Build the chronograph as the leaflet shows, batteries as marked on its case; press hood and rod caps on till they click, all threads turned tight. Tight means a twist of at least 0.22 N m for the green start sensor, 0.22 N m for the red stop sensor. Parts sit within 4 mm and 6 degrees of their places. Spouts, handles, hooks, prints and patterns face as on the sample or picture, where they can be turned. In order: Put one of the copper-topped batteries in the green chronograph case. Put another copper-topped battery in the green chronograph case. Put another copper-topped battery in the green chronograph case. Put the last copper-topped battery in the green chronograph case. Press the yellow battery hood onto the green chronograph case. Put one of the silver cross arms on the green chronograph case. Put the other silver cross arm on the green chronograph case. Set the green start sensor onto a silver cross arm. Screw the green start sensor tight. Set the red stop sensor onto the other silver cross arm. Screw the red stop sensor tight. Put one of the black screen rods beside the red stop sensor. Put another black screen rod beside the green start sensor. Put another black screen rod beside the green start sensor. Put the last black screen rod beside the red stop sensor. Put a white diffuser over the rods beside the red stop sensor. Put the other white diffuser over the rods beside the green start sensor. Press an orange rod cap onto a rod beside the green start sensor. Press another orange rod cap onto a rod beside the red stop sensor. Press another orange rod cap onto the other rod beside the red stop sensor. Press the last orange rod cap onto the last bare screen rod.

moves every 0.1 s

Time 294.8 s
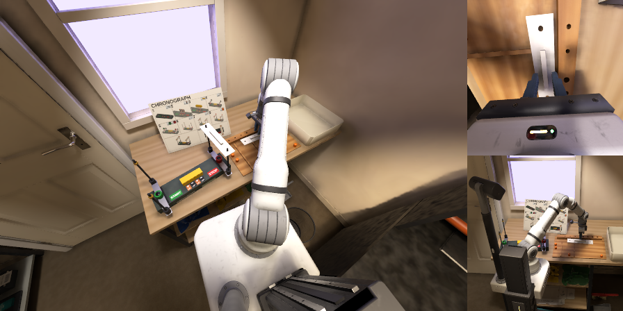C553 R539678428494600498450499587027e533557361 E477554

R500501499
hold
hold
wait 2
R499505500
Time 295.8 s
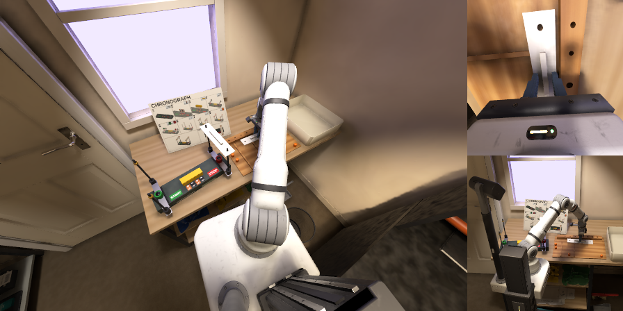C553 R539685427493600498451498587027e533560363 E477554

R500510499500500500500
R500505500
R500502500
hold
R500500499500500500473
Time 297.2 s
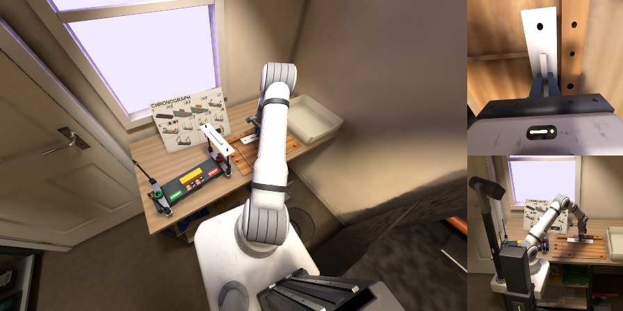C553 R539684427494600498450498587011e533559363 E477554

R492456494500504500500
R486451488500508500500
R481452483499511500500
R478454481499512499500
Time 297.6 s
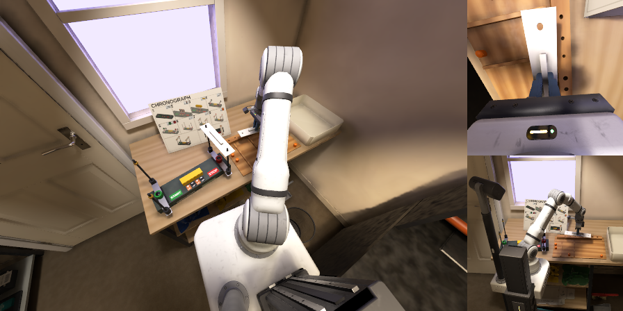C553 R534664422494600499461498592011e529545353 E477554

R477454481499512499500
R478454481499512500500
R478454481499512500500
R478454482500512500500
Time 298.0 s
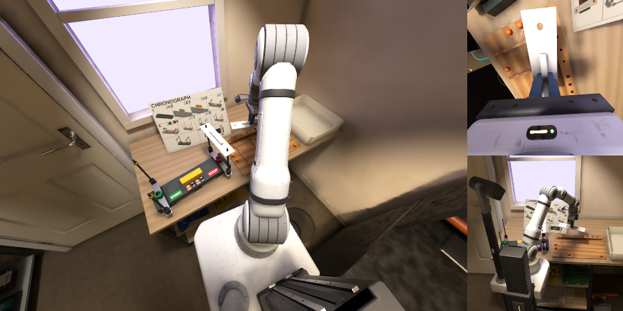C553 R525647415494600499476499597011e523532339 E477554

R478454481500512499500
R478454481499512499500
R476456480499512500500
R472462477499513500500
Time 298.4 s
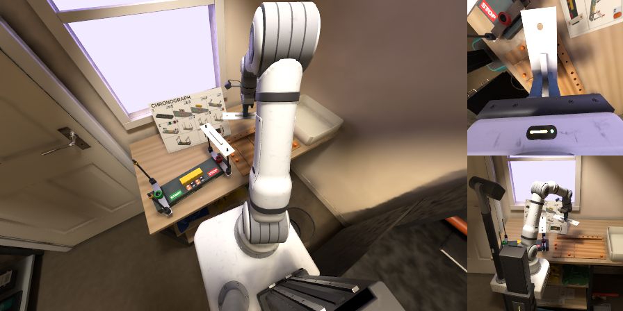C553 R514625406496600500496499600011e519522324 E477554

R468469472499513500500
R463480468499513500500
R460490467500513499500
R459497466500512499500
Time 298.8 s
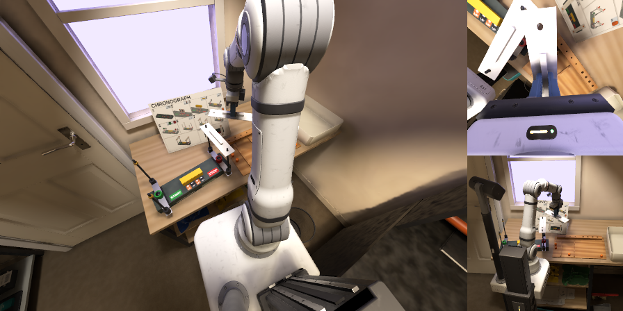C553 R500616395496600500514500599011e515517311 E477554

R459499465499512500500
R459499465499512500500
R459500465500512500500
R458500465500512500500
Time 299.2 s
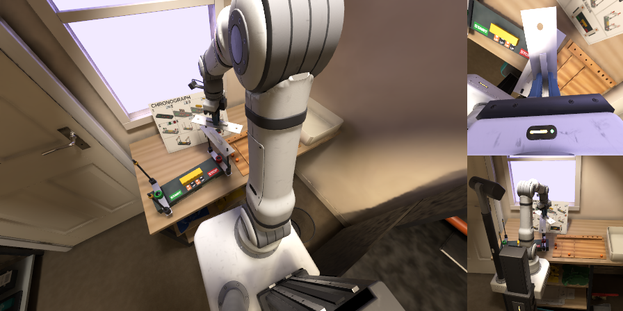C553 R480615378498600501533500594011e512514301 E477554

R458500465499512500500
R459500465499512500500
R459500465499512500500
R458499465499512500500
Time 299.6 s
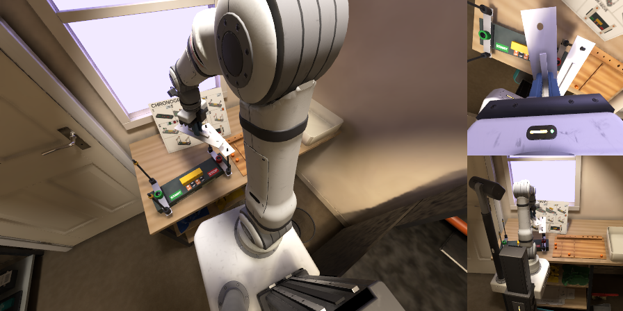C553 R462615363499600501550500587011e509513295 E477554

R458500465499512500500
R458500466500512500500
R458500465500512500500
R458500465499512500500
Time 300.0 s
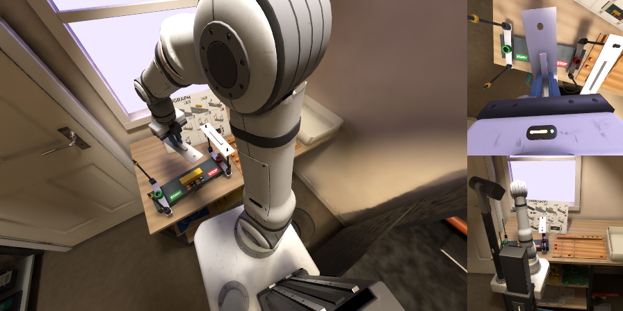C553 R444615348500600501565499576011e505513292 E477554

R458500465499512501500
R459500467499512501500
R462501469499511500500
R469505476499509500500
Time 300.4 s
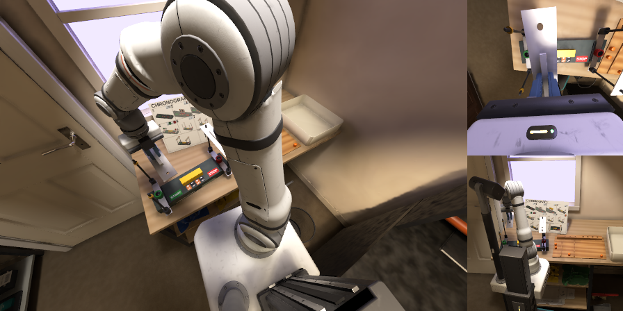C553 R429615336500600501576500565011e498515292 E477554

R479510483500506500500
R490511492
R497510497
R499507500
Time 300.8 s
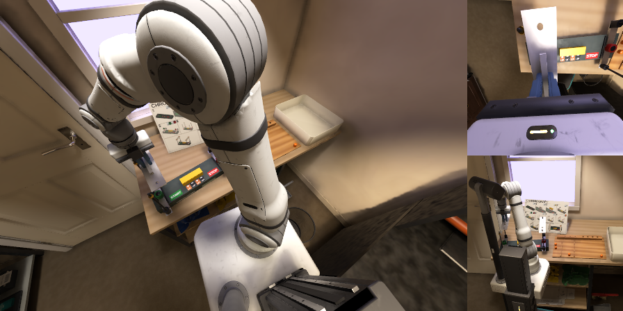C553 R421620329500600501580499559011e493516292 E477554

R500504500
hold
R500500500
hold
hold
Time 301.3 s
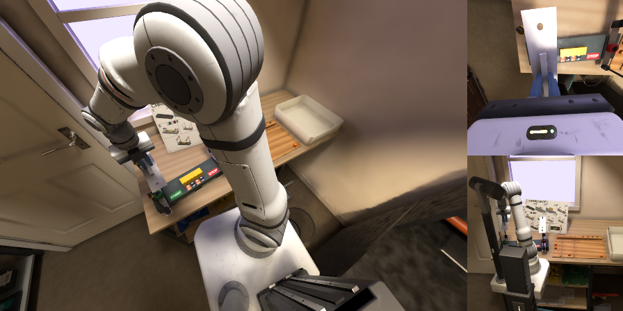C553 R421621329500600501580500560011e493516292 E477554

hold
R495501496
R488502492499501500500
R481504487
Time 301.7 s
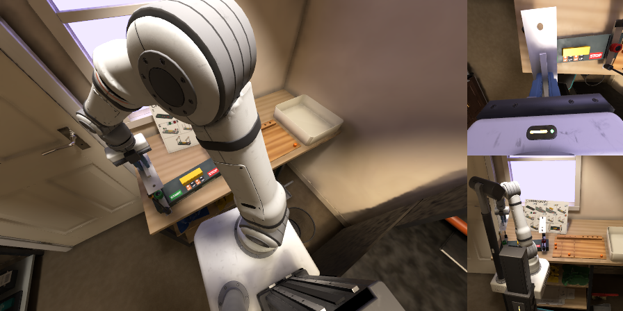C553 R417621327500600500581500559011e491517292 E477554

R479506485
R485510489
R493514495
R498514498
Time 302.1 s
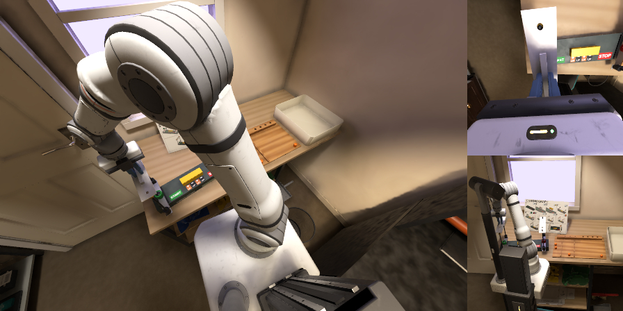C553 R412626323500600500581500559011e485519293 E477554

R500514499
R500512500
R500510500
R500506500
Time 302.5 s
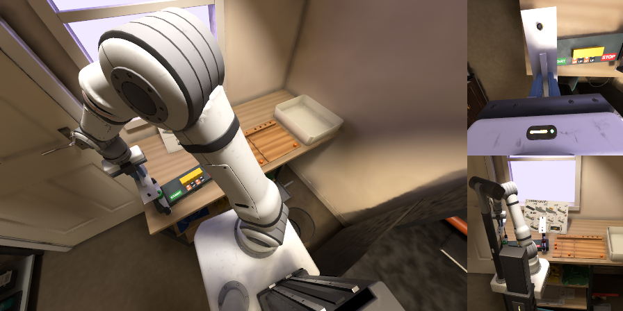C553 R412631323500600500581500559011e483520294 E477554

hold
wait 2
R500502500500500500513
hold
hold
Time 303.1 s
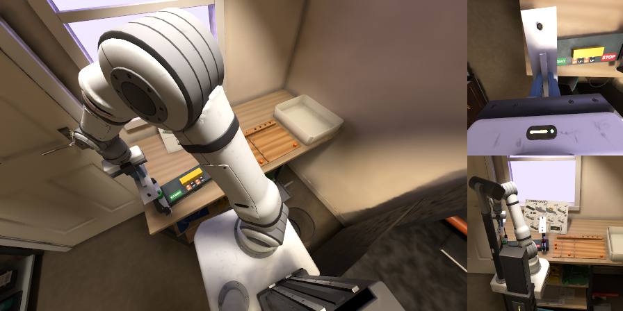C553 R412631323500600500581500559014e482520294 E477554

hold
R501500500
hold
R500496500
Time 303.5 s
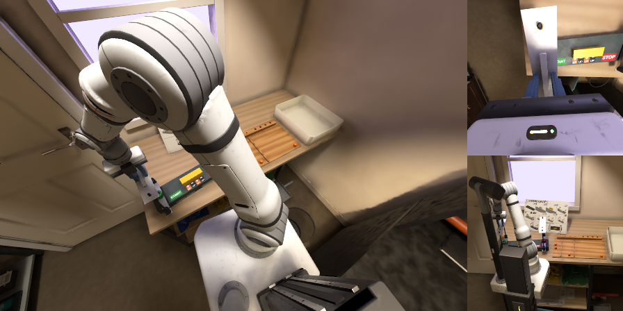C553 R412631323500600500581500559024e483520294 E477554

R500488500
R505482504500500500509
R514480511
R525483519
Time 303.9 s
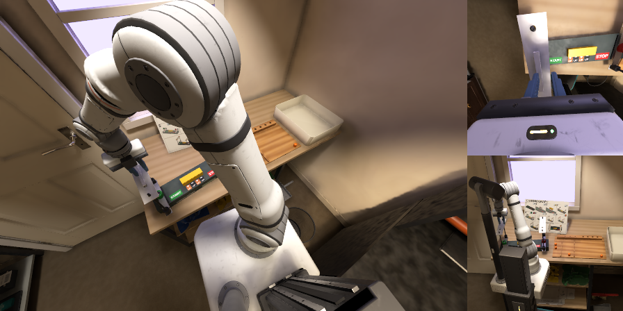C553 R415625325500600500581500559025e487518293 E477554

R535488527
R541491531500499500500
R543492533
R543493533
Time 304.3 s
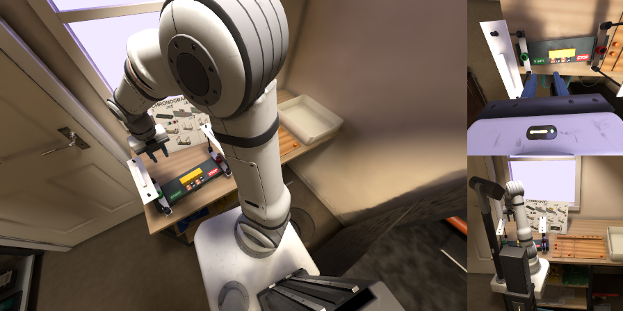C553 R431621338499600500580501560033e498515293 E477554

R543493533
R543494533500499499500
R544496533
R544497534
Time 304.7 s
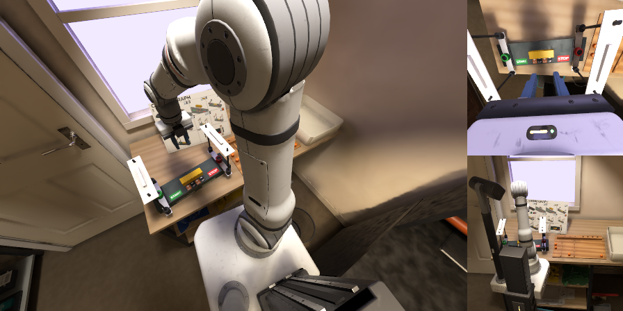C553 R452618353500600499580501560033e506513294 E477554

R543498534
R543500534
R544500534
R544500535501499499500
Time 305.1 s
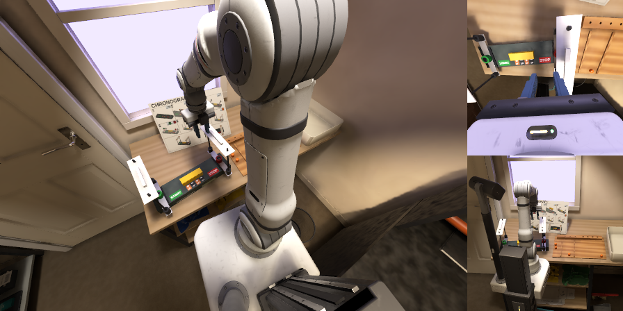C553 R471618368500600499580501560033e510513296 E477554

R544500534
R543501534500499500500
R543502534
R541508533
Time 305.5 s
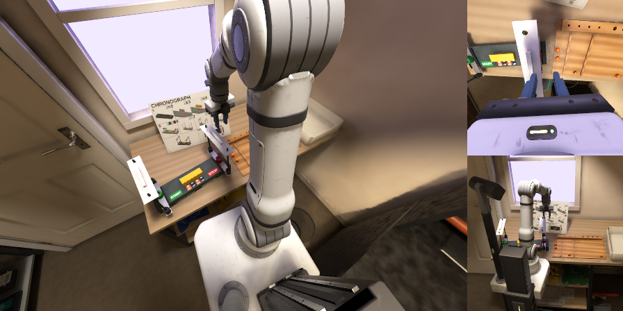C553 R490618382499600499579501561033e513514303 E477554

R537520529501499499500
R528533521
R516546512
R506553505
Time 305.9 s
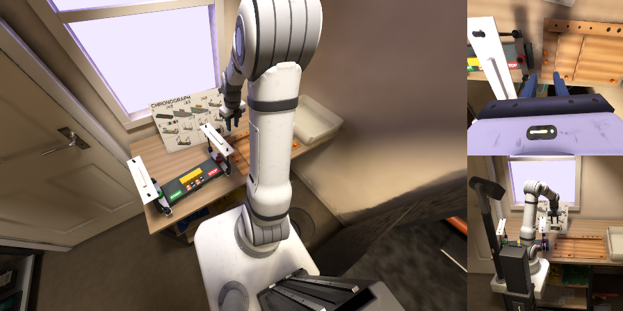C553 R500634389500600499578501562033e514518315 E477554

R501554502
R500554500500499500500
R500554500
R500554500
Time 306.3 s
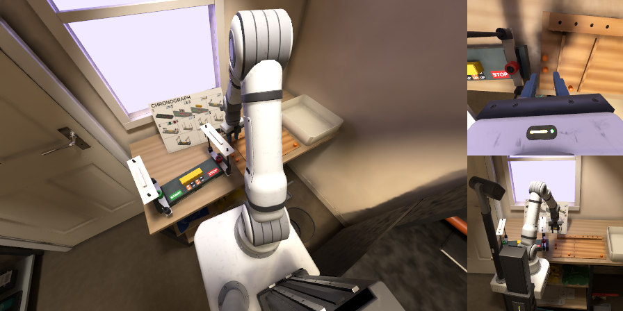C553 R500658390500600499578501563033e511526330 E477554

R500552500501499500500
R500546499
R500536499
R500525500
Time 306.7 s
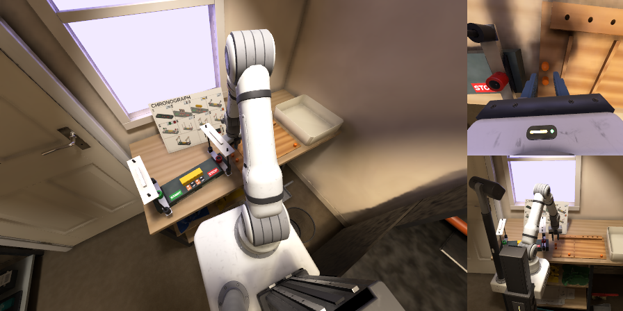C553 R500676389500600500577500563033e508536343 E477554

R500516500
R500510500
R500505500
R500502500
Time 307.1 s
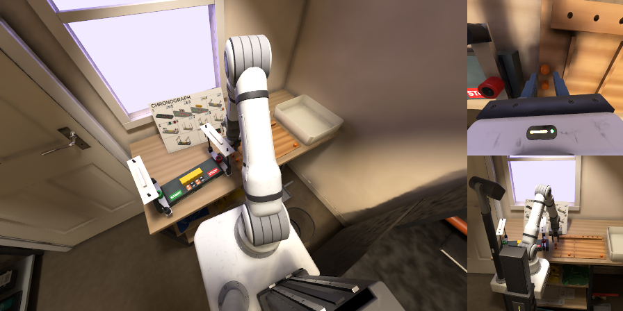C553 R500680390500600500577500563033e508539347 E477554

hold
hold
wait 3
R500505501
R499511502500500499500
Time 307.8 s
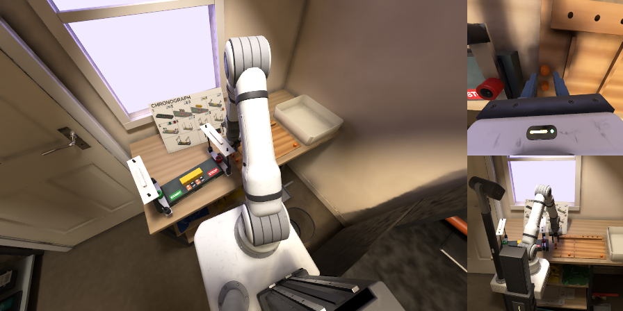C553 R500682390500600500577500563033e508540348 E477554

R499515502
R499516501
R500514500
R500510500
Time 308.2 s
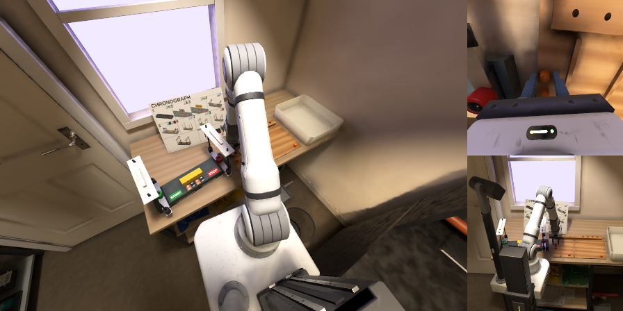C553 R500688390501600500577500563033e506545352 E477554

R500505500
hold
hold
R500500500500500500467
hold
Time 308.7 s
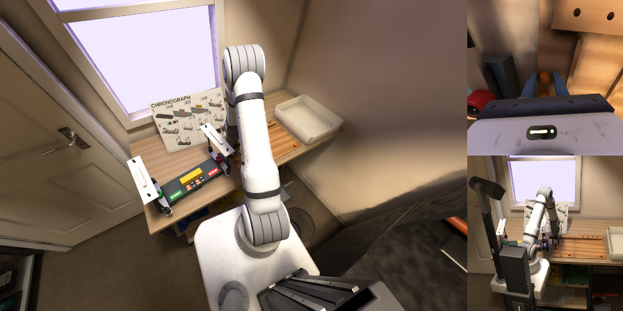C553 R500689390501600500577500563033e506546352 E477554

hold
hold
hold
hold
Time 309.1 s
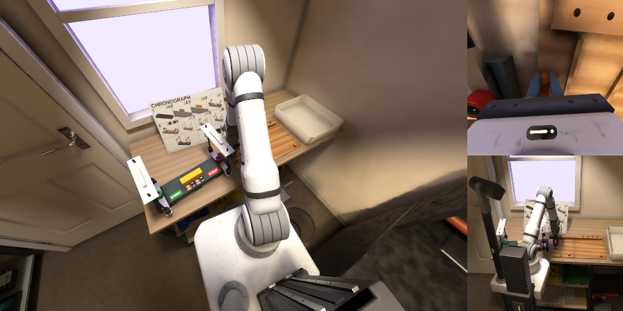C553 R500689390501600500577500563018e506546353 E477554

R500495500
R500487500
R500473500
R500458499
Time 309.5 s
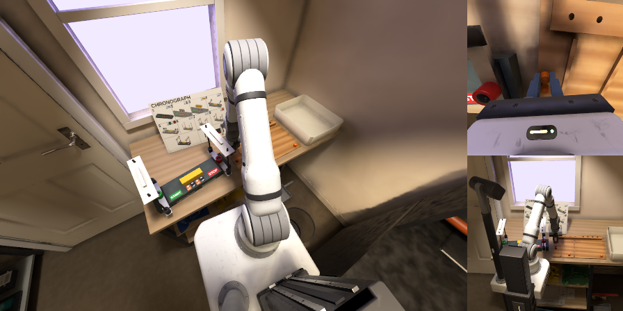C553 R500681390501600500577499563018e507542349 E477554

R500448499
R500444499
R500444500
R500444500500501500500
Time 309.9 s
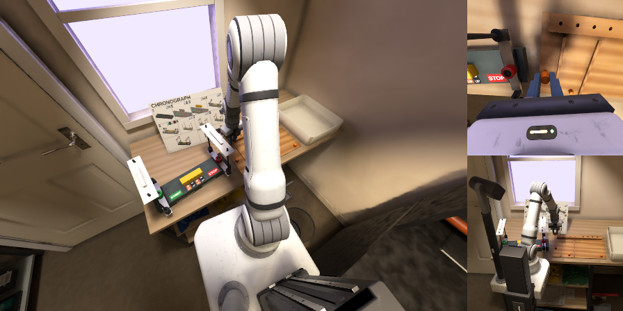C553 R500657390501600500577499563018e510528333 E477554

R500444500
R500443501
R500444500
R498445499
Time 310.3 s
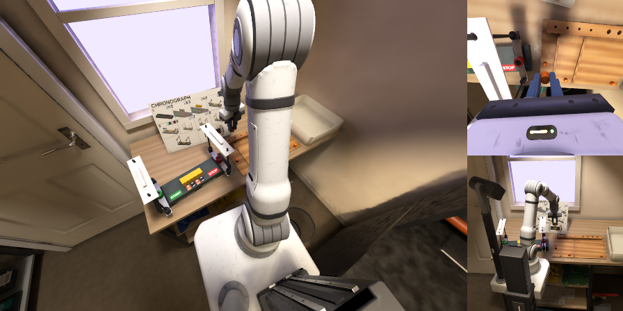C553 R500632390500600501578499563018e513520318 E477554

R490449495499501500500
R478456489
R465470483500501500500
R456485478
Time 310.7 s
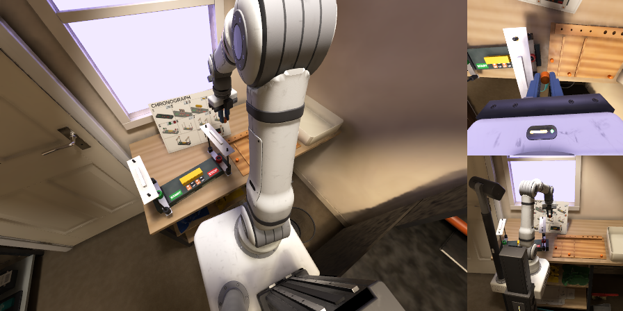C553 R488616385501600501579499561018e513515306 E477554

R451495476
R450499475
R450500475
R449501474500501501500
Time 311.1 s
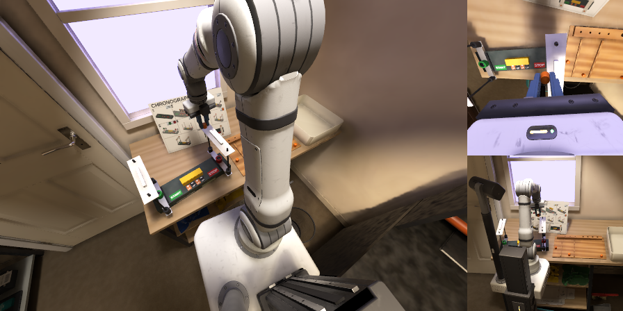C553 R467615374501600501579499561018e508515302 E477554

R449501475
R449501475
R449500475
R449500475
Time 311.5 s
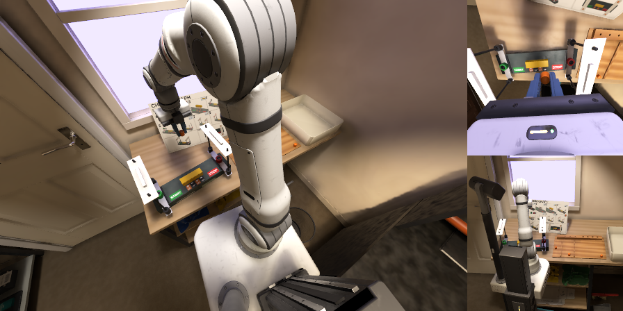C553 R445615363501600501579499561018e501516301 E477554

R450501475499501501500
R450501475
R449501475
R449500475
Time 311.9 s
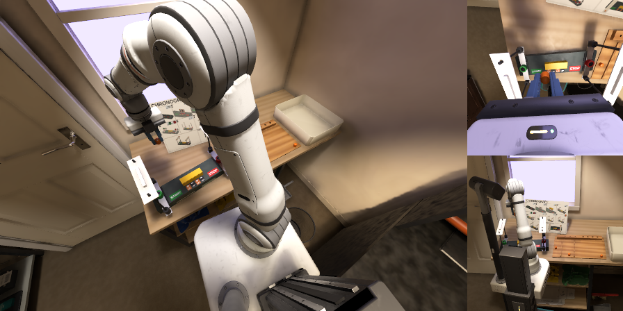C553 R423615353500600500580500560018e491518301 E477554

R449500475
R451500475500501500500
R457503478
R466507483
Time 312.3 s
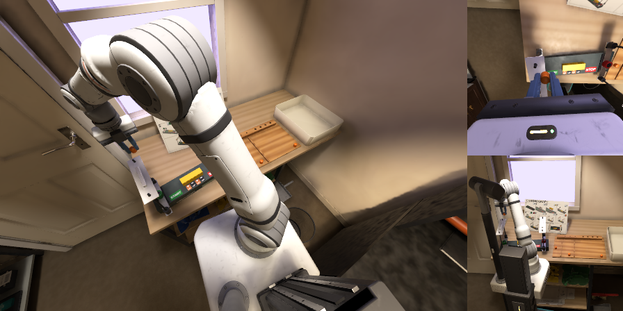C553 R405616344501600500580499559018e480523301 E477554

R479510490
R491511496
R498509499
R500506500
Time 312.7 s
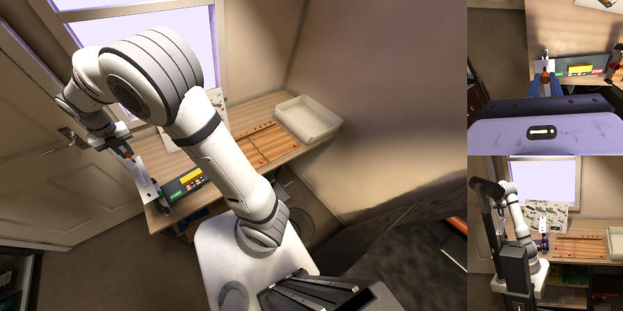C553 R399620341501600500580500559018e475525302 E477554

R500503500
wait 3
R500500500
hold
hold
R500506500
